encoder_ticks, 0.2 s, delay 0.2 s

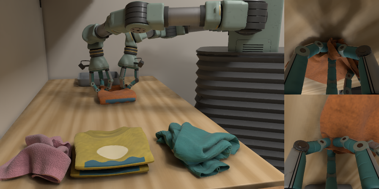R joints 84 2 -93 77 107 -87 77, 532 106 30, 10 19 -98, 90 40 17, 4, tips 0 -10 144, 9 6 144, -8 4 143. L joints 92 16 -111 52 -101 98 -63, 613 167 25, -14 0 -99, 41 -91 -6, 7, tips 0 11 143, 9 -5 143, -11 -6 143. Torso joints 262. Base. Camera 105 1187 289, 30 -92 -24, -95 -31 0
3005,2073,990,2928,3265,1059,2925,4,0,-10,144,9,6,144,-8,4,143,3093,2230,783,2638,896,3161,1334,7,0,11,143,9,-5,143,-11,-6,143,262,0,0,2048

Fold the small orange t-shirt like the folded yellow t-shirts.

3011,2077,987,2938,3265,1062,2960,35,0,-24,147,22,12,147,-21,13,147,3093,2230,783,2638,896,3161,1334,20,0,-10,129,-19,11,118,18,11,118,262,0,0,2048
